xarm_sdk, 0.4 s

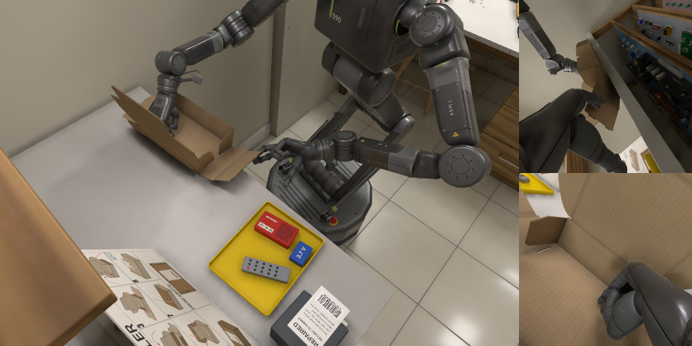R 602 -136 845, 1 21 -98, 86 50 12, 0, tips 21 44 80, 17 48 125, 6 43 74, -10 40 66, -22 39 60. L 432 160 873, 97 19 -12, -20 98 0, 96, tips 15 12 123, 24 -106 124, 7 -106 125, -10 -40 66, -21 -39 60. Base. Camera 786 616 1664, -33 -48 -81, -83 56 1
right.set_servo_cartesian([602.2, -135.6, 844.9, 173.0, -9.9, 121.7])
right.set_gripper_position(0)
right.move_thumb(21.0, 44.1, 80.4)
right.move_index(17.2, 47.8, 124.5)
right.move_middle(6.2, 43.4, 74.1)
right.move_ring(-10.1, 39.7, 66.5)
right.move_little(-22.2, 38.7, 59.6)
left.set_servo_cartesian([431.8, 160.1, 873.5, -178.1, 82.8, -166.8])
left.set_gripper_position(850)
left.move_thumb(14.7, 12.4, 122.9)
left.move_index(23.8, -106.0, 124.2)
left.move_middle(7.3, -106.2, 125.3)
left.move_ring(-9.9, -39.9, 66.2)
left.move_little(-21.5, -38.9, 59.6)
base.move(0.0, 0.0, 0.0)

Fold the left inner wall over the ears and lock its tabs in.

right.set_servo_cartesian([600.0, -135.7, 833.0, 174.0, -10.0, 121.6])
right.move_thumb(21.0, 44.3, 80.5)
right.move_index(14.4, 62.4, 127.0)
right.move_middle(6.6, 44.0, 74.0)
right.move_ring(-10.1, 39.7, 66.4)
right.move_little(-21.9, 38.9, 59.8)
left.set_servo_cartesian([450.2, 122.0, 918.3, -167.3, 72.4, -163.6])
left.set_gripper_position(849)
left.move_thumb(14.9, 11.6, 123.3)
left.move_index(23.4, -105.4, 124.7)
left.move_middle(5.5, -106.6, 125.3)
left.move_ring(-10.1, -40.1, 65.8)
left.move_little(-22.0, -38.8, 60.0)
base.move(0.0, 0.1, 0.0)
